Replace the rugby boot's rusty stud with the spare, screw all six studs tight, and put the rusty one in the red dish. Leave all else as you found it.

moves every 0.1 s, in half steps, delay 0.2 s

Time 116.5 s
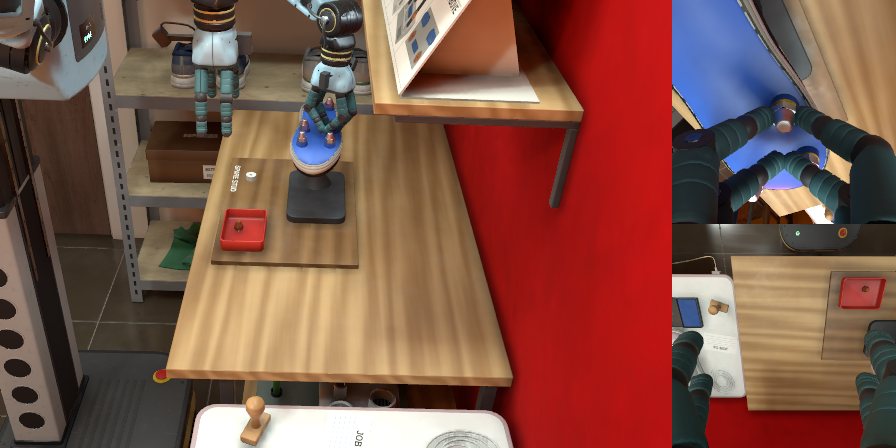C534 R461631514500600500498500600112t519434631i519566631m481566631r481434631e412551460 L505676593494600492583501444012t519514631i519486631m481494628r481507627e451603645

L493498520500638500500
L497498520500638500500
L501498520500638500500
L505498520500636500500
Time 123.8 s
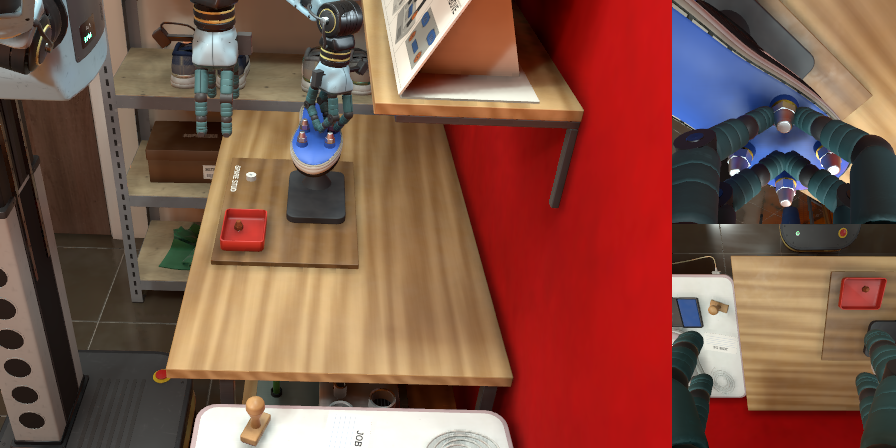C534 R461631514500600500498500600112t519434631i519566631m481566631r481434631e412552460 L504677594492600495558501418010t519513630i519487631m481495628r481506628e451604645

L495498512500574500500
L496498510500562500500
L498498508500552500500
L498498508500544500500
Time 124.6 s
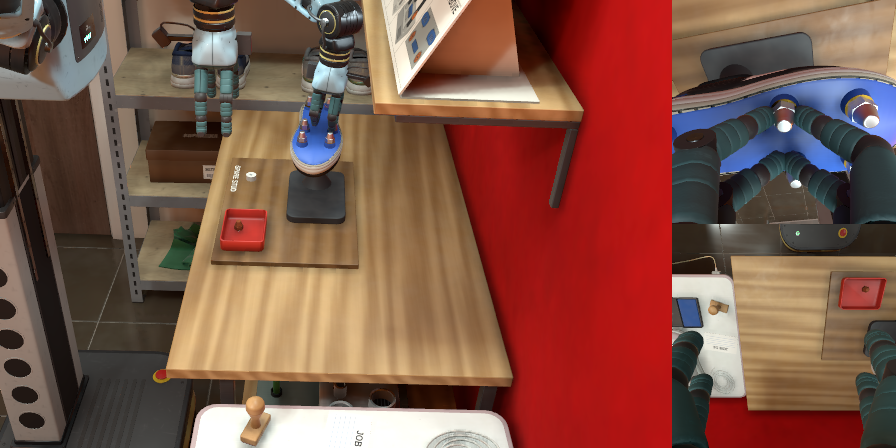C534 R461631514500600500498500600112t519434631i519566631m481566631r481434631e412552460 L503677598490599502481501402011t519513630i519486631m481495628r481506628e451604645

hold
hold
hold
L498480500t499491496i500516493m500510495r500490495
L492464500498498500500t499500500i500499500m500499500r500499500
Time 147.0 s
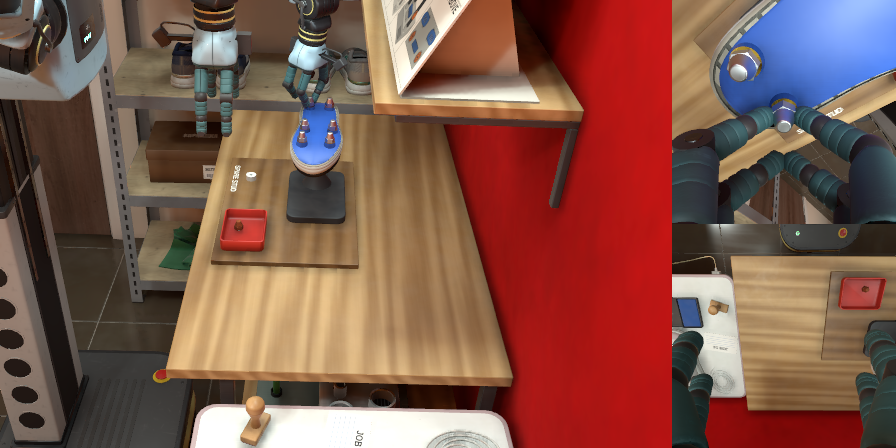C534 R461631515500600500498500600112t519434631i519566631m481566631r481434631e412552460 L491676626490599510434501425011t519513631i519486631m481494628r481506628e439600667

L518498501500642500500e494496506
L516498497500624500500e494496506
L512498497500598500500
L506498498500562500500
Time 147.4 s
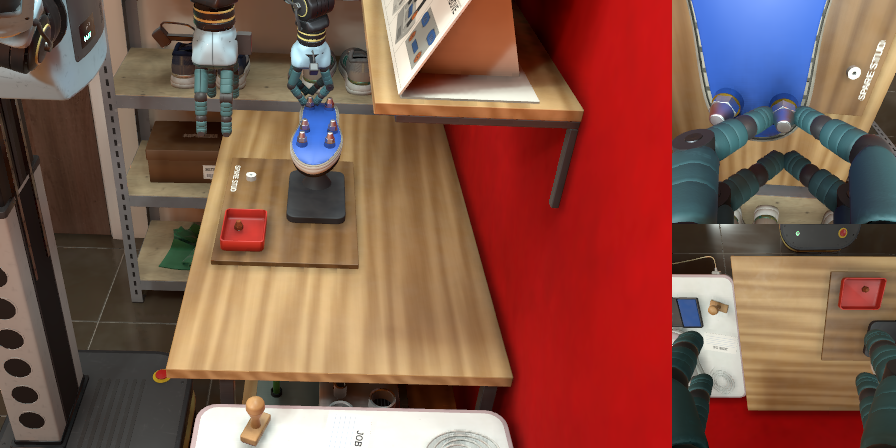C534 R461631515500600500498500600112t519434631i519566631m481566631r481434631e412552461 L495676628501599514400500501011t519513631i519486631m481494628r481506628e438599667

L502498498
hold
hold
hold
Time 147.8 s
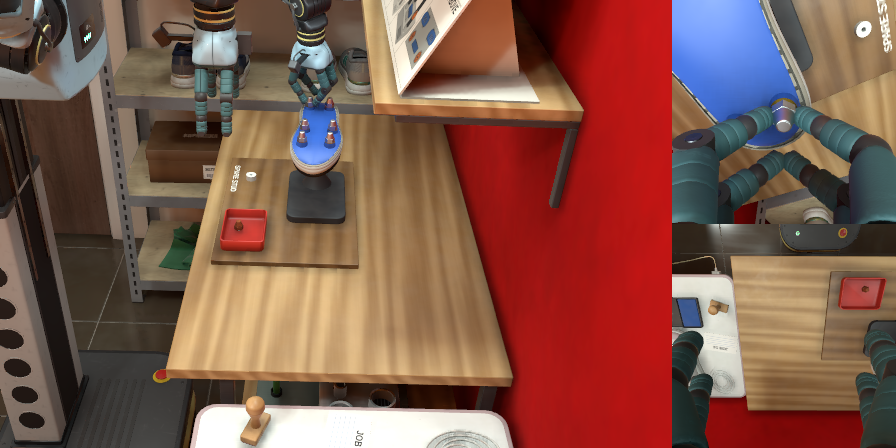C534 R461631515500600500498500600112t519434631i519566631m481566631r481434631e412552460 L497676627507599512411500545011t519514631i519486631m481494628r481506628e437599668

hold
hold
L498498498
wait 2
L494498498500474500500t500495498i500508497m500503499r500497499
L490498500500444500500t500501500i500501500m500499500r500499500
L486498501500410500500t500502500i500498500m500498500r500502500
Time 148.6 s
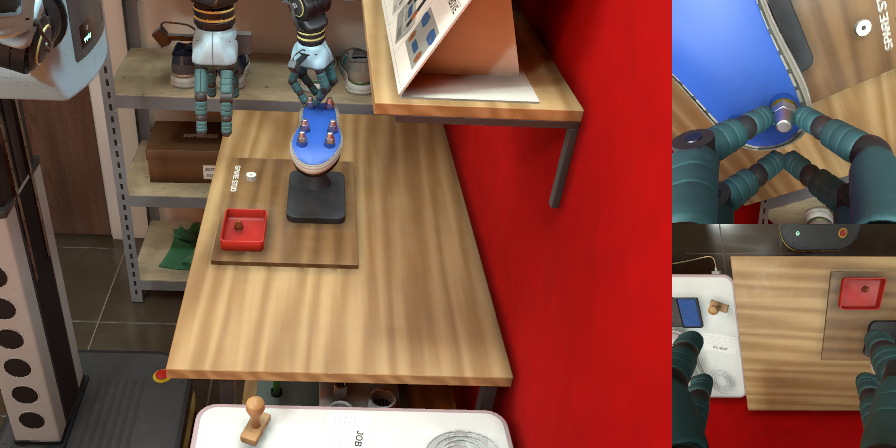C534 R461631515500600500498500600112t519434631i519566631m481566631r481434631e412552460 L497676627507599512411500545011t519514631i519486631m481494628r481506628e437599668

L482498501500384500500t500504500i500496500m500496500r500504500
L480498497500368500500t500506500i500493500m500492501r500509501
L480498495500362500500i500493500m500491502r500510502e508502494
L480500491500360500500i500497500m500491502r500509502e508500494
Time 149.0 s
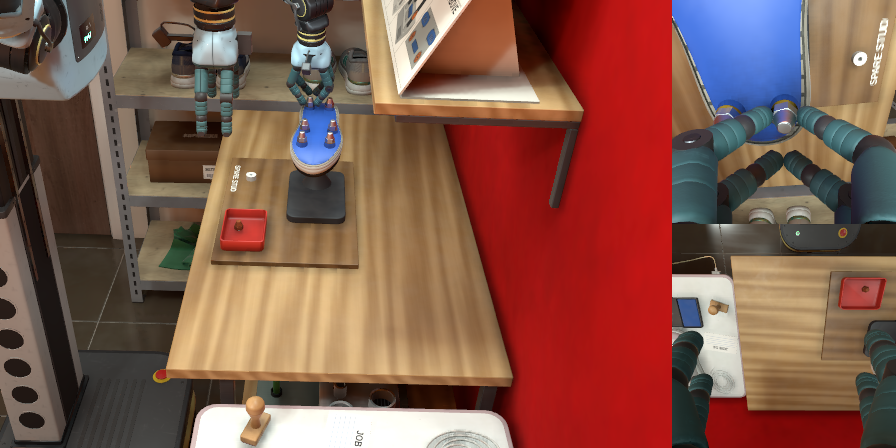C534 R461631515500600500498500600112t519434631i519566631m481566631r481434631e412552460 L495676628501599514400500502017t519517631i519484631m481492628r481508628e438599667

L481500489500360500500t500500499m500494502r500506502
L485498487500360500500t500499500i500501500m500496501r500504501
L489498485500362500500
L493498482500362500500
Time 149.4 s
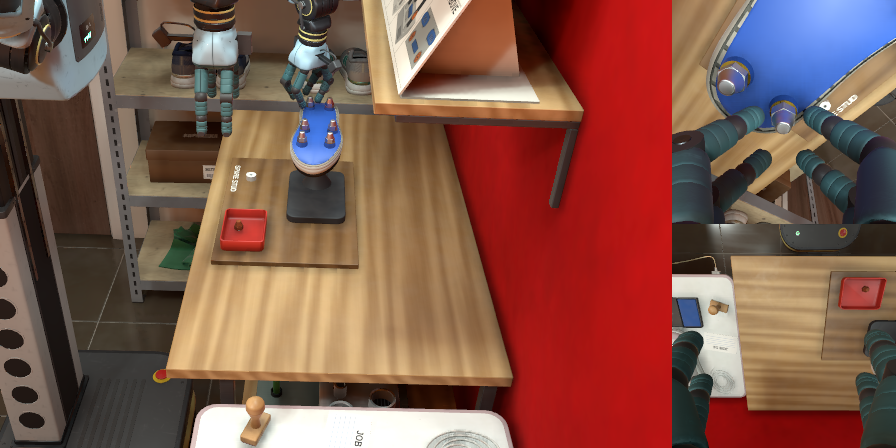C534 R461631515500600500498500600112t519434631i519566631m481566631r481434631e412552460 L492676626490599509432500427027t519521631i519478631m481482630r481518630e439600666

L497498480500360500500
L501500482500360500500m500499500e498498504
L505500482500360500500
L507498484500360500500
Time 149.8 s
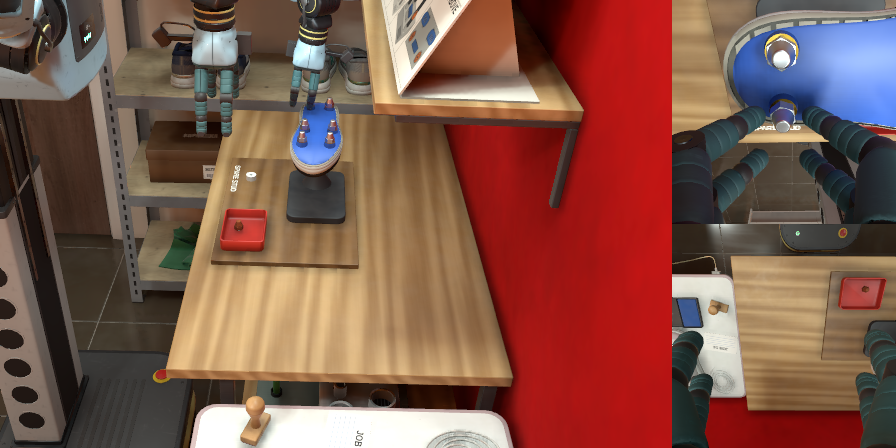C534 R461631515500600500498500600112t519434631i519566631m481566631r481434631e412552460 L491676623487599499508500400025t519520631i519479631m481480631r481520631e438601667

L511498485500360500500
L513498489500362500500
L516498493498362500500
L516498497498360500500
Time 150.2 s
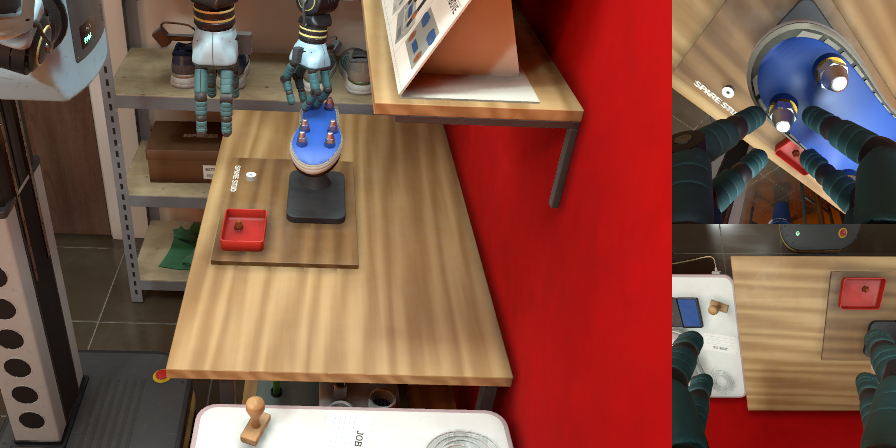C534 R461631515500600500498500600112t519434631i519566631m481566631r481434631e412552460 L492676620492599490580501440025t519520631i519479631m481479631r481520631e437601669

L516498501498364500500e496492506
L514500503500380500500
L510498504500404500500
L504500504500440500500
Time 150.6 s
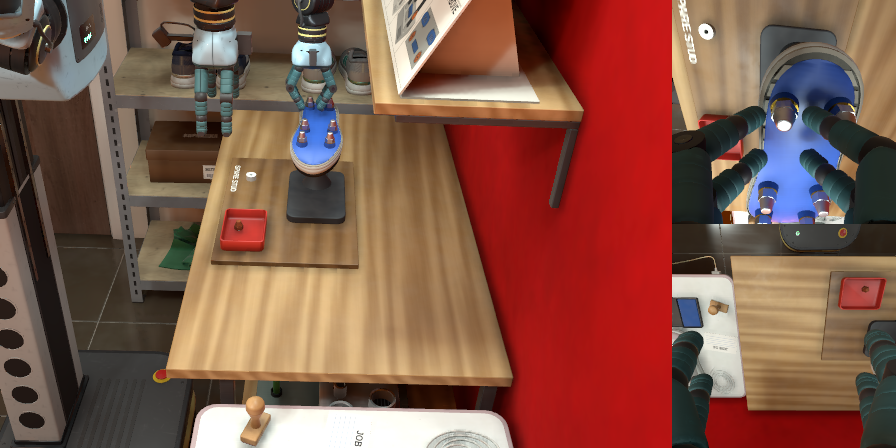C534 R461631515500600500498500600112t519434631i519566631m481566631r481434631e412552460 L496676619502599486598500519025t519520631i519479631m481479631r481520631e435600670

hold
hold
hold
hold
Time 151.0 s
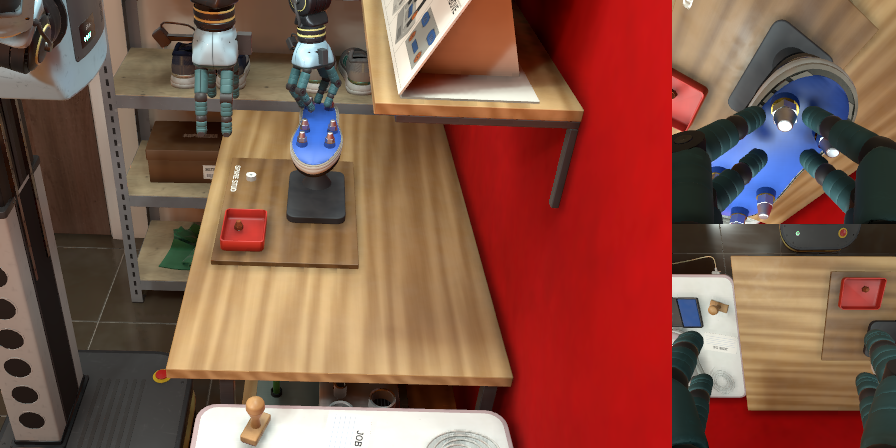C534 R461631514500600500498500600112t519434631i519566631m481566631r481434631e412551461 L497676620508599489581501558025t519520631i519479631m481479631r481520631e435599671

L500498500500492500500t500494500i500505500m500505500r500496500
L500498500500484500500m500509500
L500498500500486500500t500494500i500505500m500504501r500496501
L498498500500496500500t500495500i500505500m500504500r500496500
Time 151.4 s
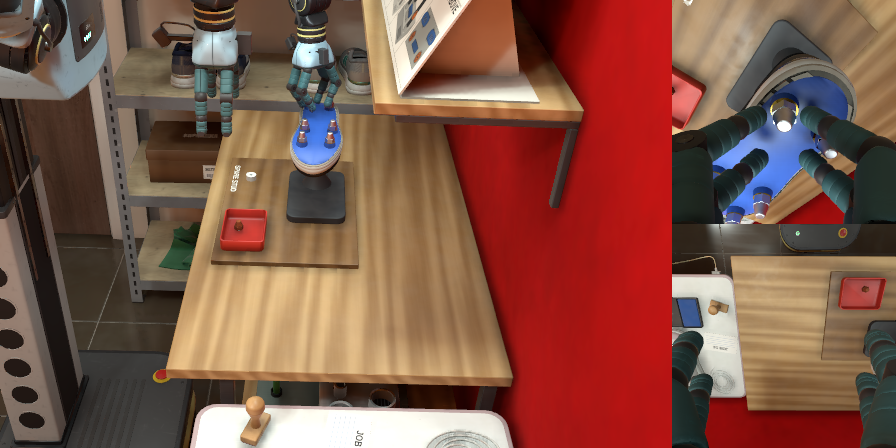C534 R461631515500600500498500600112t519434631i519566631m481566631r481434631e412551460 L498676620508599489579501561020t519517631i519481631m481481631r481519631e435599671

L496500498500520500500t500499500i500505500m500503500r500495500
L492500496500548500500t500497499i500503499m500503499r500497499
L486500495500586500500t500493497i500509496m500508497r500493497
L482500495500616500500t500489496i500514494m500512495r500489495
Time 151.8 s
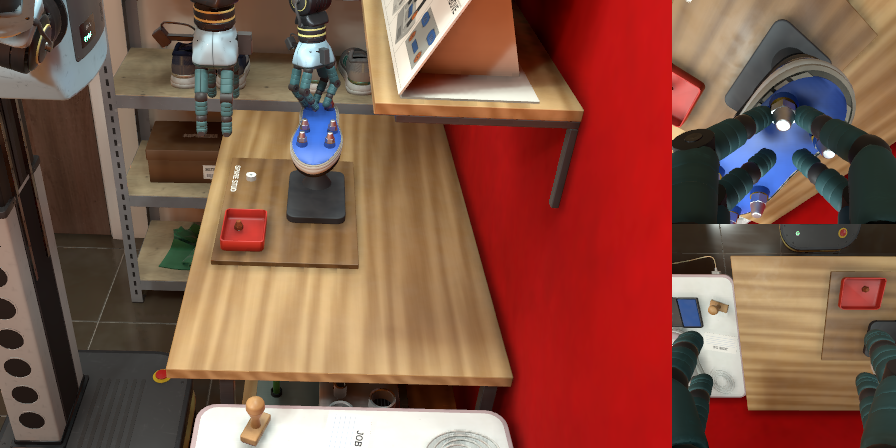C534 R461631515500600500498500600112t519434631i519566631m481566631r481434631e412551460 L498676620507599489581501559014t519515632i519485632m481487631r481514631e435599671

L478500497500634500500t500489496i500515494m500512495r500489495e510500492
L478498501500640498500i500514494m500507497
L478498505500642498500
L480498509500642500500r500495498
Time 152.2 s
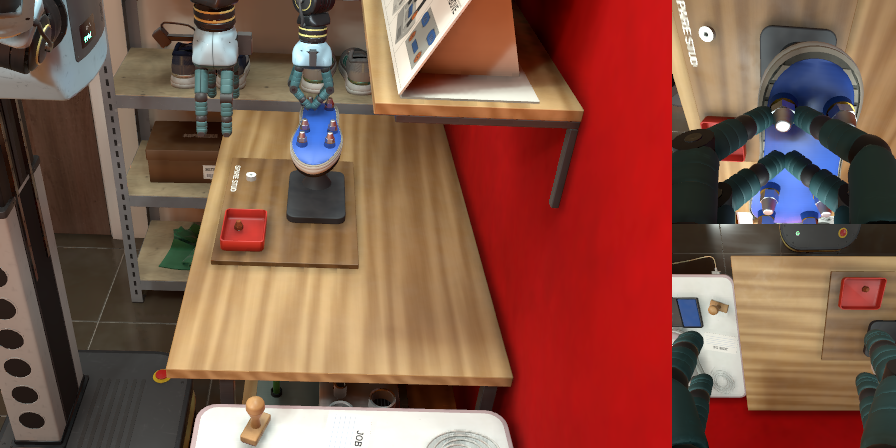C534 R461631514500600500498500600112t519434631i519566631m481566631r481434631e412551460 L495676619499599487600501495011t519513631i519486631m481495628r481507628e436600670

L483498513500642500500
L487498517500644500500
L491500518500644500500
L495500520500644500500e513496485
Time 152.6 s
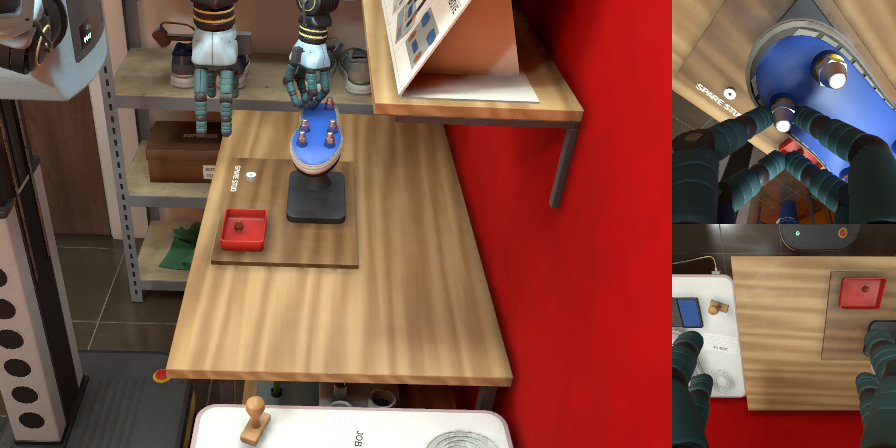C534 R461631514500600500498500600112t519434631i519566631m481566631r481434631e412552460 L491676620489599492562500422011t519513631i519485631m481495628r481507628e437601668

L499498520500642500500e510490490
L503498520500642500500
L507498518500644500500
L511498517500644500500
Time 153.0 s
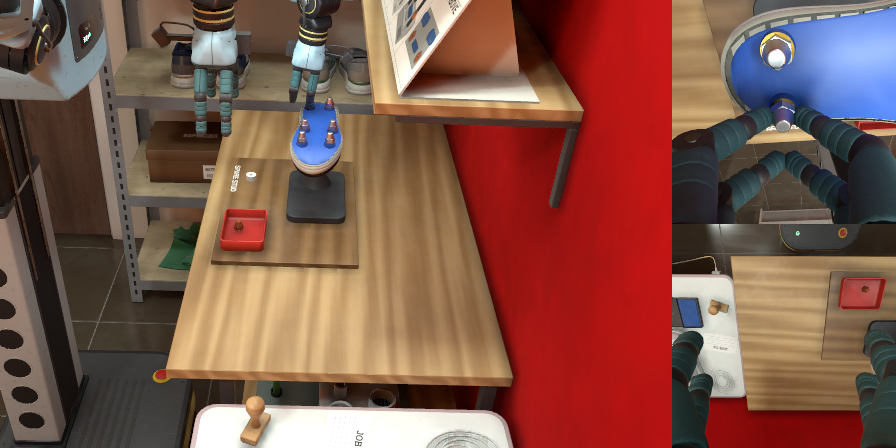C534 R461631514500600500498500600112t519434631i519566631m481566631r481434631e412552461 L490676624487599503481500402011t519513631i519485631m481495628r481507628e439601667

L515498513500644500500
L516498509500642498500
L518498505500642498500e498494502
L520498501500640498500e496490504
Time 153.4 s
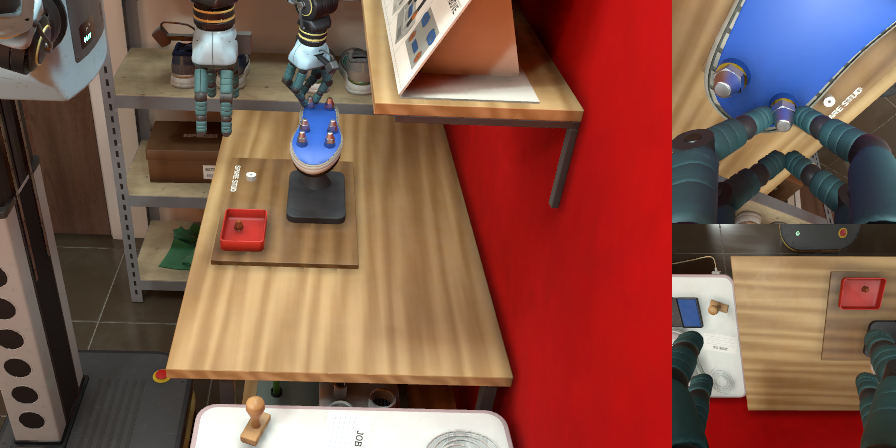C534 R461631515500600500498500600112t519434631i519566631m481566631r481434631e412552461 L493676627493599512413500450011t519513631i519485631m481495628r481507628e439600666

L518498497500624500500
L514498495500598500500
L508498496500562500500
hold
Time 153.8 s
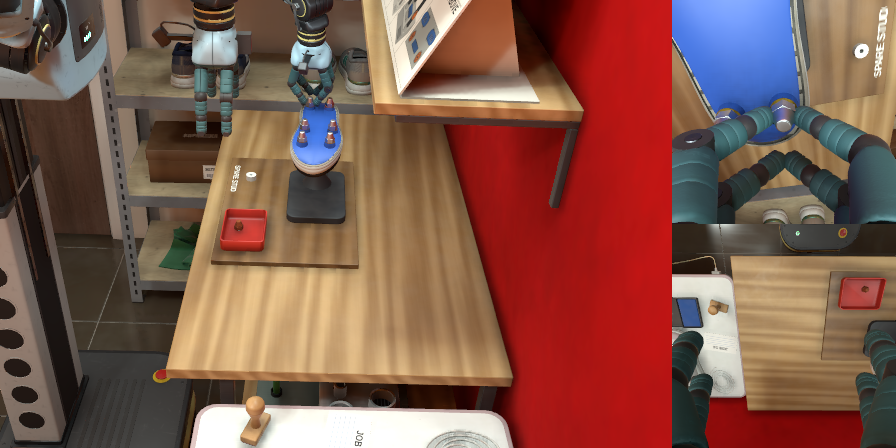C534 R461631515500600500498500600112t519434631i519566631m481566631r481434631e412552461 L496676628504599513404500527011t519513631i519486631m481495628r481507628e438599667

hold
hold
hold
L494498498500474498500t500493497i500511496m500504498r500496498
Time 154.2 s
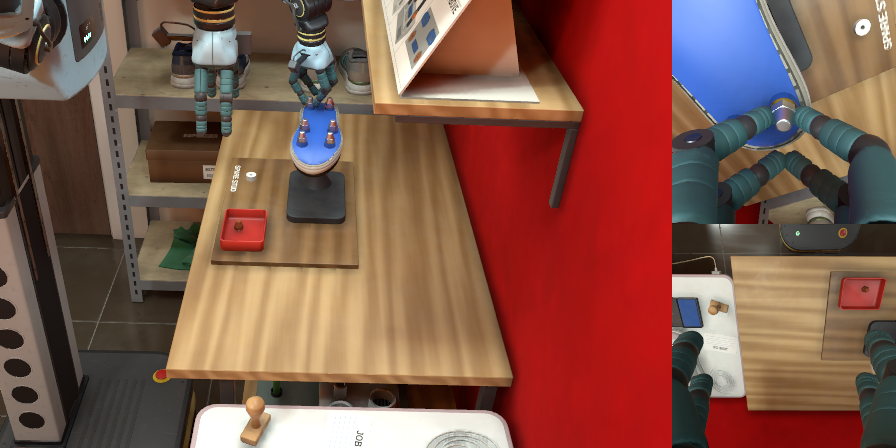C534 R461631515500600500498500600112t519434631i519566631m481566631r481434631e412552461 L497676628506599512411500546011t519513631i519486631m481495628r481507628e438599668

L490498500500446498500t500498499i500504499m500501499r500499499
L486500501500412498500t500501500i500499500m500499500r500501500
L482500501500388500500t500503500i500497500m500497500r500503500
L480498497500374500500t500504500i500495500m500495501r500505501
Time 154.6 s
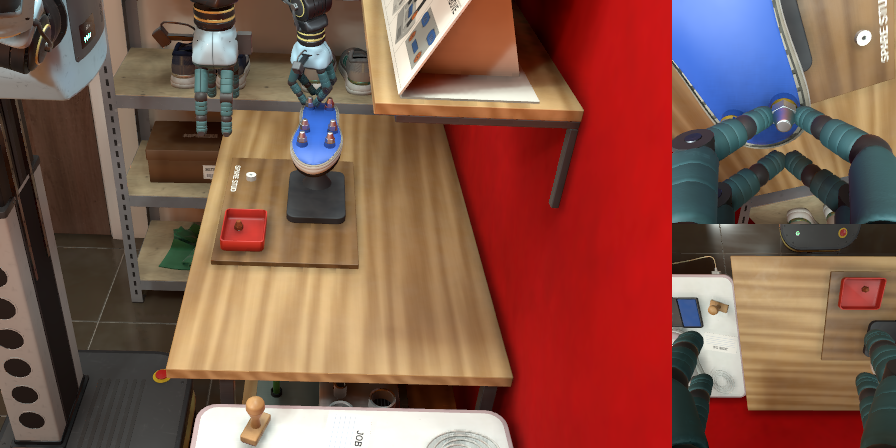C534 R461631515500600500498500600112t519434631i519566631m481566631r481434631e412552461 L496676628504599513404500529013t519514631i519485631m481494628r481508628e438599668

L480498495500370500500t500506500i500492500m500490502r500508502e510502492
L482500493500368500500t500505499i500495500m500489502r500509502e508500492
L484500491500368500500t500502500i500499500m500491502r500507502
L485500487500368500500r500505501
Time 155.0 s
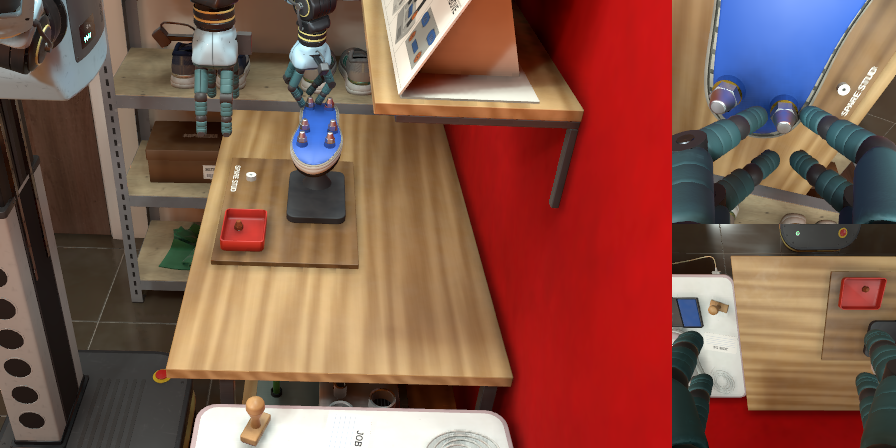C534 R461631514500600500498500600112t519434631i519566631m481566631r481434631e412552460 L493676627495599513410501456025t519520632i519479631m481487629r481514629e439600667

L487498485500368500500m500497501r500503501
L491498482500368500500
L495498482500368500500
L499500482500368500500m500499500r500501500
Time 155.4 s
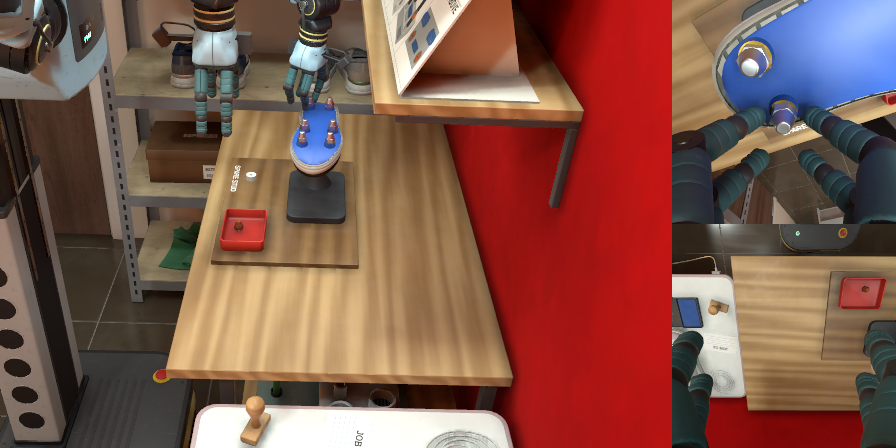C534 R461631514500600500498500600112t519434631i519566631m481566631r481434631e412551460 L491676625487599505468501405026t519521632i519479631m481480631r481520631e439600666

Re502500502 L501500482500368500500e496498504
L505498484500368500500
L507498486500372500500
L508498490500388500500
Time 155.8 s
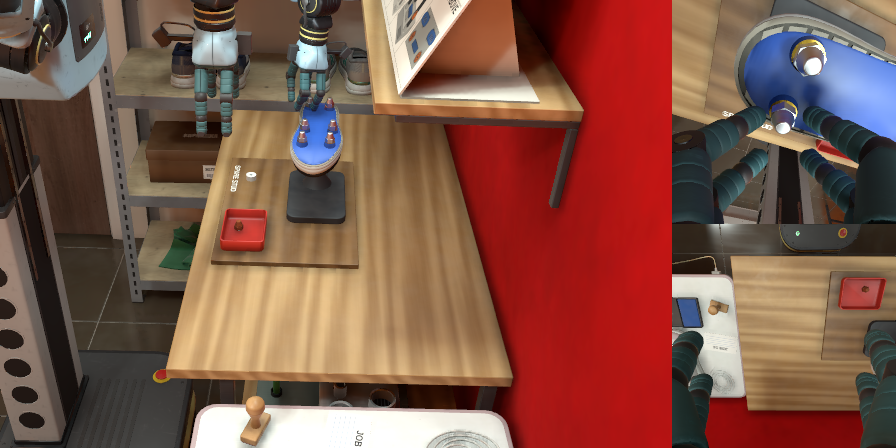C534 R461631515500600500498500600112t519434631i519566631m481566631r481434631e412551460 L491676621488599494545501411025t519521632i519479631m481479631r481521631e438601667

L508498492500410500500
L504500496500444500500
L502500498
hold
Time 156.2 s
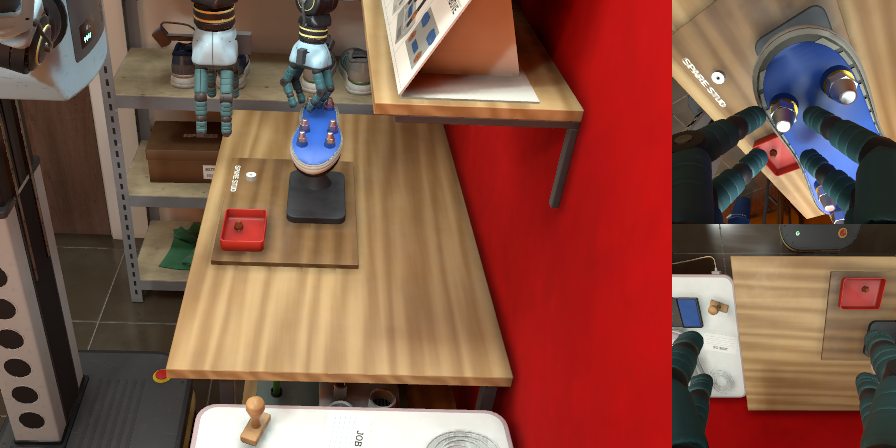C534 R461631515500600500498500600112t519434631i519566631m481566631r481434631e412551461 L493676619493599488590501456025t519521632i519479631m481479631r481521631e437601669

hold
hold
L498498498500484498500t500494500i500505500m500505500r500495500
L500498498500470498500
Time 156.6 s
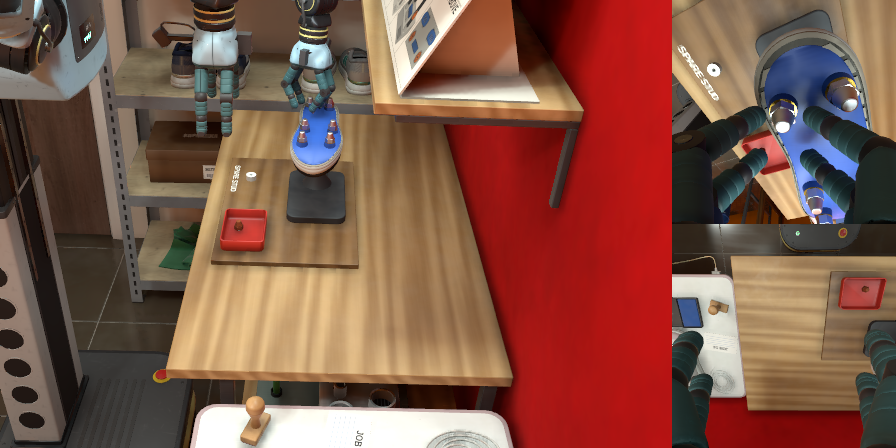C534 R461631515500600500498500600112t519434631i519566631m481566631r481434631e412551461 L493676619494599488592501462025t519521632i519479631m481479631r481521631e437601669

L500498500500472498500t500494499i500505500m500505500r500495500
L498498500500488500500t500495499i500505500m500505500r500495500
L496498500500518500500t500499500i500505500m500505500r500495500
L492498502500548500500t500495498i500506498m500505498r500495498
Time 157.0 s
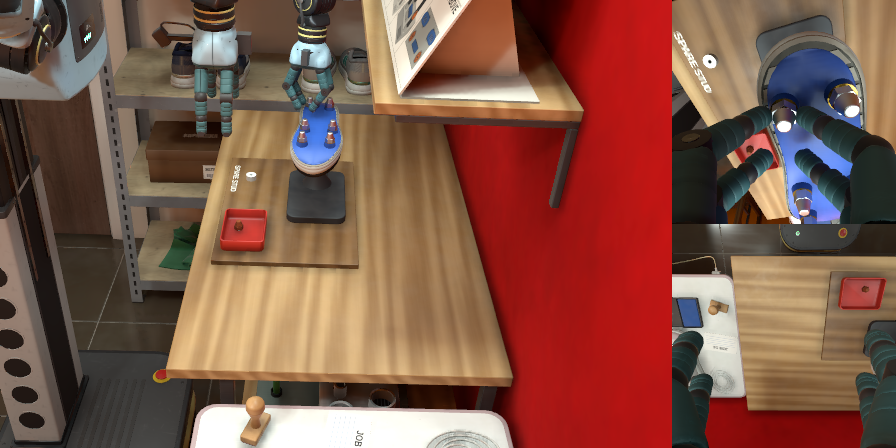C534 R461631515500600500498500600112t519434631i519566631m481566631r481434631e412551461 L494676619497599487597500474015t519515631i519484631m481484631r481516631e436601670

L488498505500578500500t500488495i500516492m500515493r500486493
L486498509500602500500t500482491i500526485m500523487r500478487e510498490
L487498511500616500500t500481491i500527485m500520488r500480488e511496487
L487498513500620500500i500527485m500518490r500482490e511496487
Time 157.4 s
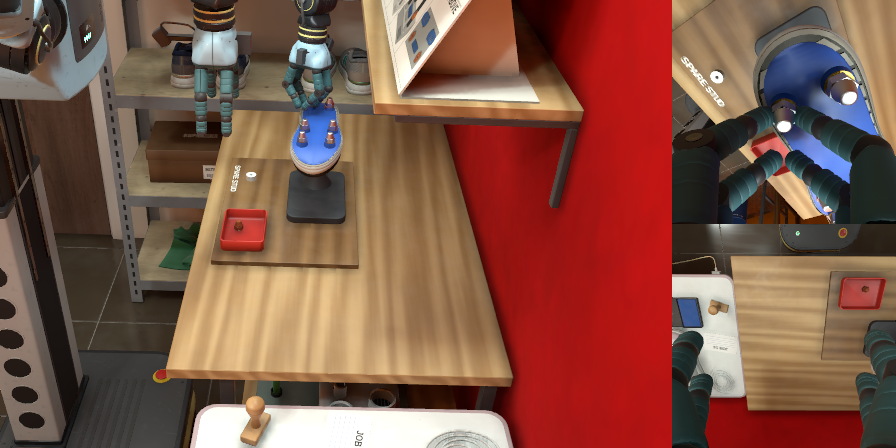C534 R461631515500600500498500600112t519434631i519566631m481566631r481434631e412551461 L493676620493599489584500446011t519514631i519486631m481494628r481507628e436601669

L491498514500622500500m500517490e511498487
L493498516500622500500
L497496516500622500500
L499496516500622500500
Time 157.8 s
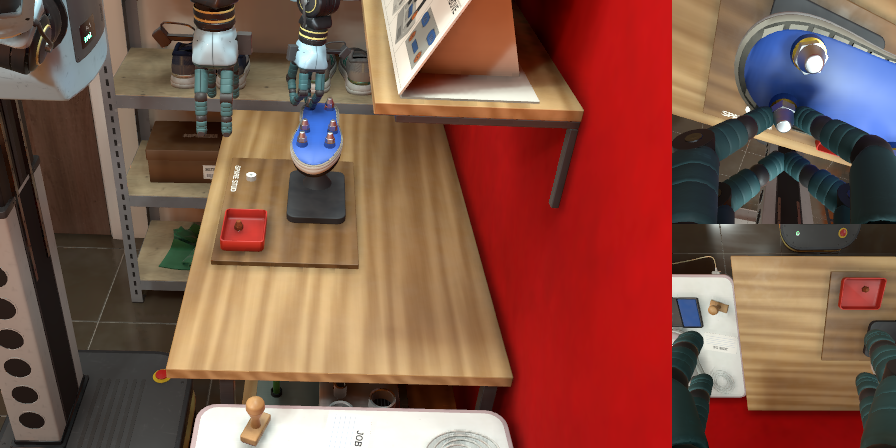C534 R461631515500600500498500600112t519434631i519566631m481566631r481434631e412552461 L491677622487599496528500404010t519513630i519486631m481495627r481505627e438601668

L503498516500622500500
L505498514500620500500
L507498512500606500500
L506498508500590500500e504492496
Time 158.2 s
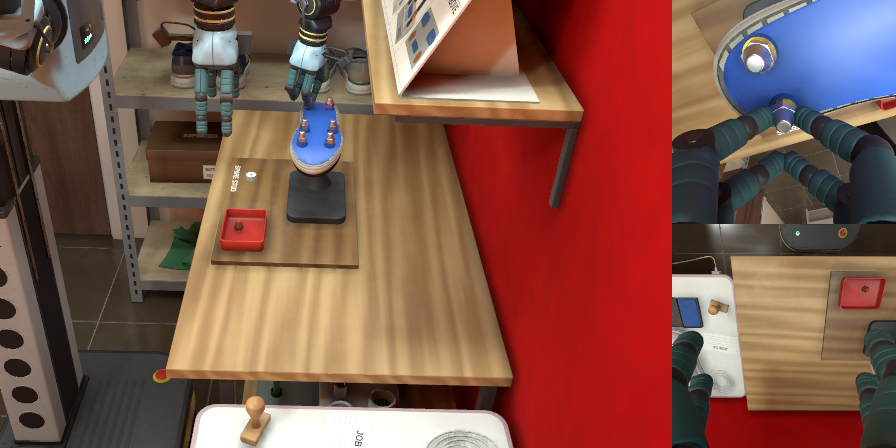C534 R461631515500600500498500600112t519434631i519566631m481566631r481434631e412552461 L491676625488599506456500410010t519513630i519486631m481495627r481505627e439601667

L506498506500574500500
L504498504500562500500
L504498502500552500500
L504498502500544500500
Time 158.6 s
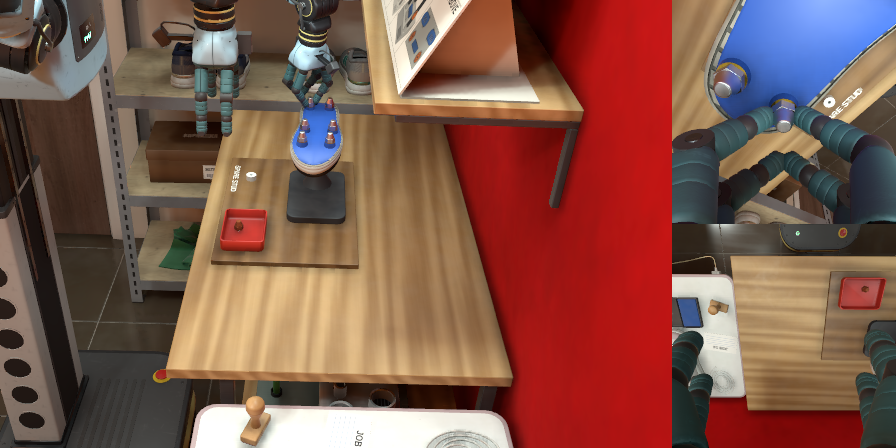C534 R461631515500600500498500600112t519434631i519566631m481566631r481434631e412551461 L492677627492599512417500445010t519513630i519486631m481495627r481505627e439600666

L502498500500538500500
L502498500500532500500
L500498500500522500500
hold
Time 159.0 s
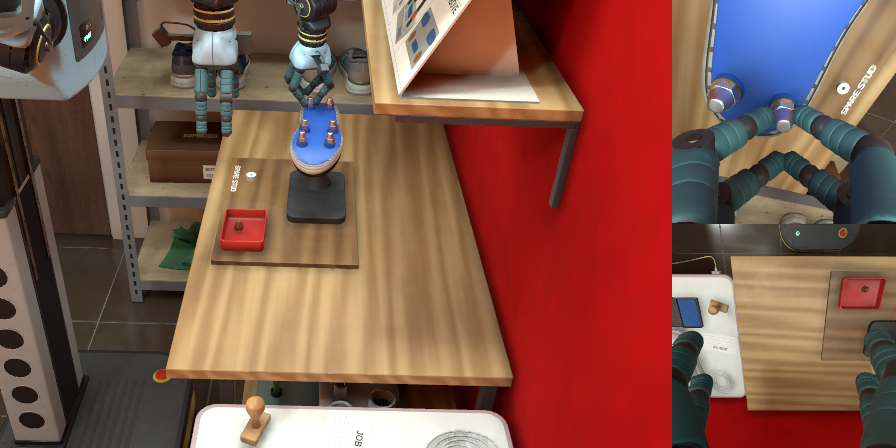C534 R461631515500600500498500600112t519434631i519566631m481566631r481434631e412551461 L493676628495599513405500468011t520513630i519486631m481495627r481505627e439600667

L498498498
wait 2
L498494498t499491497i501515494m500509496r500491496
L498490498500500498500t500501500i500501500m500499500r500499500
L498476498t500502500i500498500m500498500r500502500
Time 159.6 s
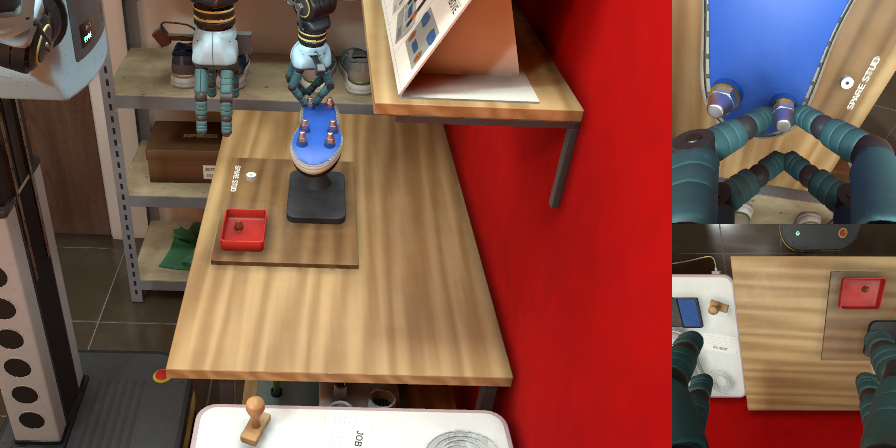C534 R461631515500600500498500600112t519434631i519566631m481566631r481434631e412551461 L494676628496599514403500474011t520513630i519486631m481495627r481505627e439600667

L492464498t500504500i500496500m500496500r500504500
L470460499t500510500i500490499m500488501r500512501
L444464501t499519501i500481500m500476503r500524503
L418466502t499516500m500477503r500523503
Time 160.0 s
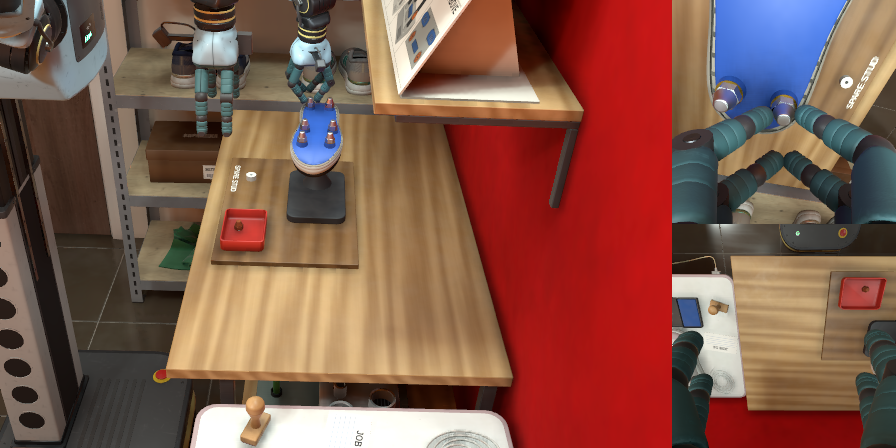C534 R461631514500600500498500600112t519434631i519566631m481566631r481434631e412551461 L494673627497599514403500474016t520516631i519484631m481492628r481508628e438599667

L402464501t499510500i500489500m500483502r500517502
L396454501
L398446501
L412444500m500498500r500502500e452480534
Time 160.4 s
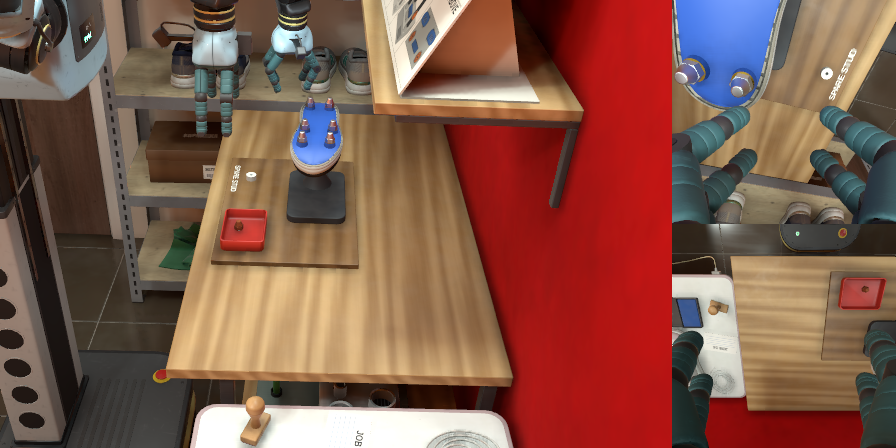C534 R461631515500600500498500600112t519434631i519566631m481566631r481434631e412551461 L482667627498599513403501475051t519534631i519467631m481469631r481531631e431596674

L426446500
L444456499r500501500
L460468500
L476482501r500501500
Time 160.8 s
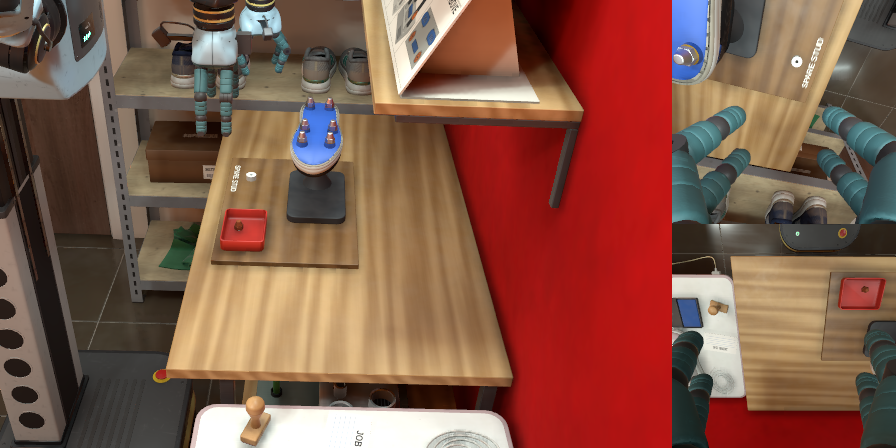C534 R461630515500600500498500600112t519434631i519566631m481566631r481434631e412551461 L466658627498599513403502475054t519535631i519465631m481465631r481535631e422593681

L488492501500500502500
hold
hold
hold
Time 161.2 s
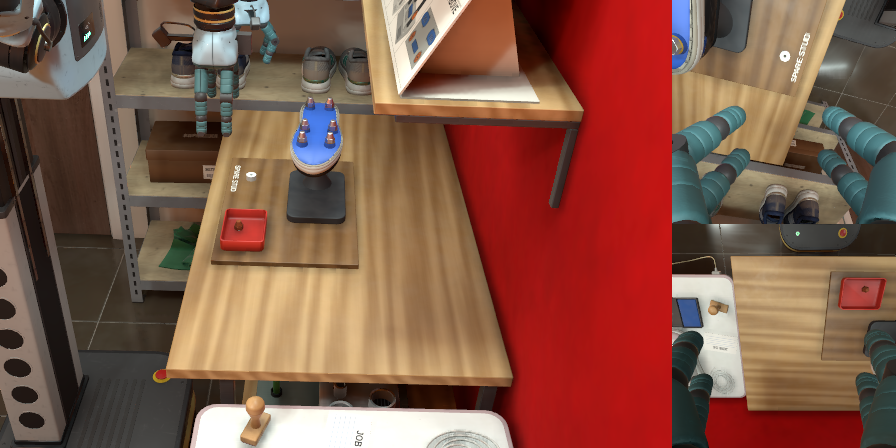C534 R461631515500600500498500600112t519434631i519566631m481566631r481434631e412551461 L461654627497599513403501475054t519535631i519465631m481465631r481535631e419593682

hold
hold
hold
hold
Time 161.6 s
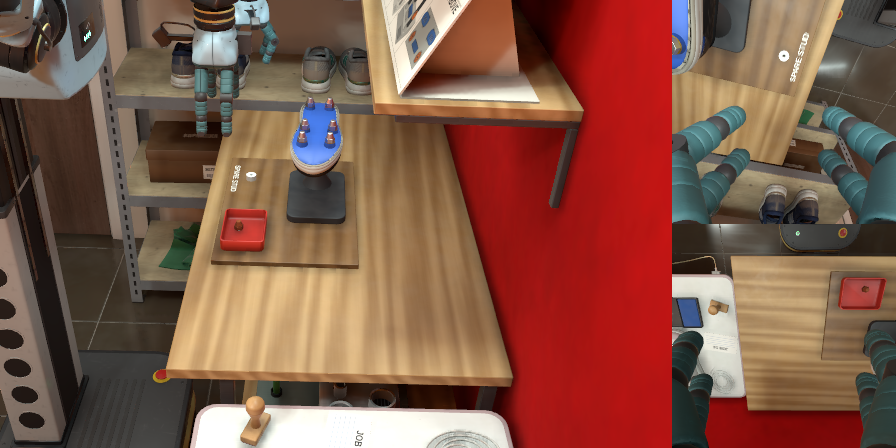C534 R461631515500600500498500600112t519434631i519566631m481566631r481434631e412551461 L461654627497599513403500475054t519535631i519465631m481465631r481535631e419593682

hold
hold
hold
hold
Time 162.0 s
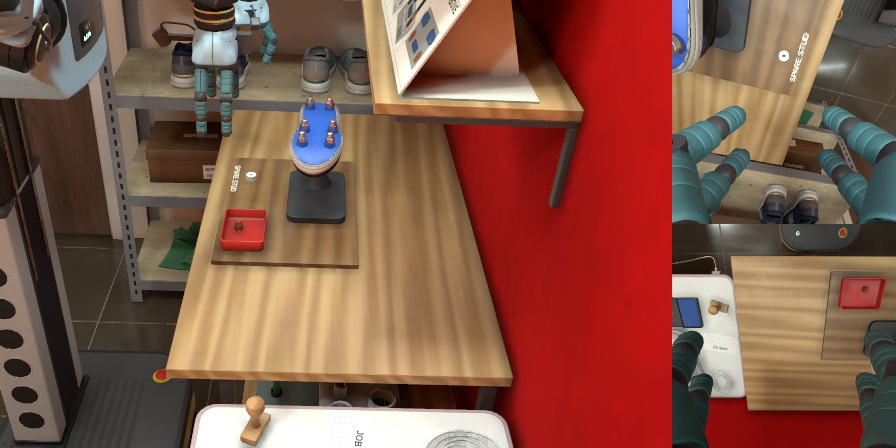C534 R461631515500600500498500600112t519434631i519566631m481566631r481434631e412551461 L461654627497599513403500475054t519535631i519465631m481465631r481535631e419593682

done
